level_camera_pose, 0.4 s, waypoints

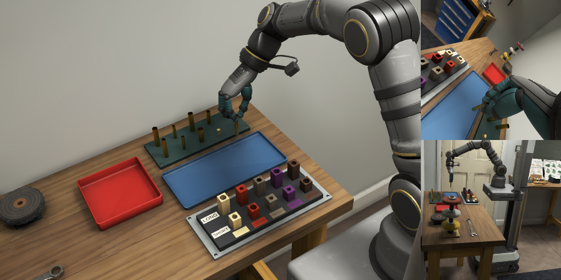R -3 715 874, -2 100 1, -90 -1 -43, 2, tips 13 30 104, 20 45 105, 5 44 105. Base. Camera 1673, -6 67 74, 100 8 0
R499679469498600501410499457002t500500500i500500500m500500500 B500500500

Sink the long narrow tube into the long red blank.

R500680432497600501428498431000t500501500i500499500m500499500
